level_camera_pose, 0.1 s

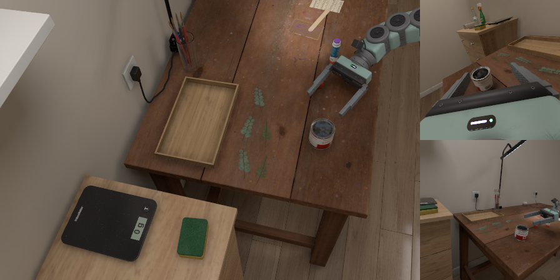R 242 1030 765, -70 28 -66, -69 0 73, 109. Camera 1898, -10 84 53, 99 11 0
R560757441430528434431500573109

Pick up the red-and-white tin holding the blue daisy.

R566762440438528427424500565109
